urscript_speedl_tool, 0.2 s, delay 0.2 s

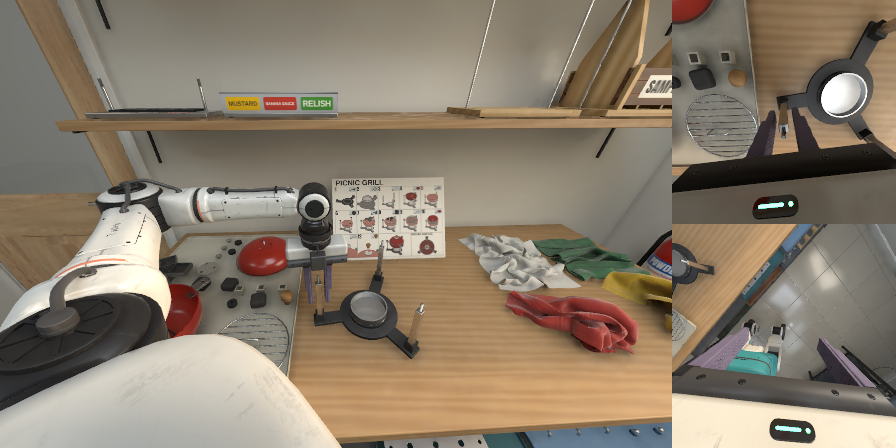R 308 125 -43, 0 100 0, 64 0 -77, 128. L -43 436 397, 0 100 0, 99 0 16, 30. Base. Head 50 30. Camera 1383, 0 50 87, 100 0 0

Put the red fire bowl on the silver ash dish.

speedl(in_tool([0.000, 0.000, 0.000, 0.00, 0.00, 0.00]), a=5) # right
rq_move(0) # right
speedl(in_tool([0.000, 0.004, -0.136, 0.00, 0.00, 0.00]), a=5) # left
rq_move(196) # left
set_base([0.000, 0.000, 0.00])
set_head([0.00, 0.00])
